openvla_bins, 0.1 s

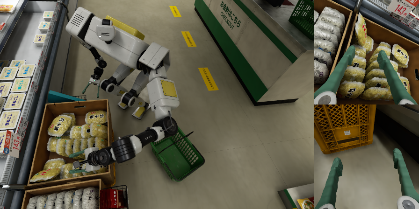R -634 -94 1662, -23 94 -24, -95 -27 -16, 124. L -406 288 849, -83 30 47, -18 -94 29, 56. Camera 1561, 11 -59 -80

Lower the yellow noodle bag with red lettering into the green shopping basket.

128 128 128 128 128 128 255 118 133 128 128 126 130 116
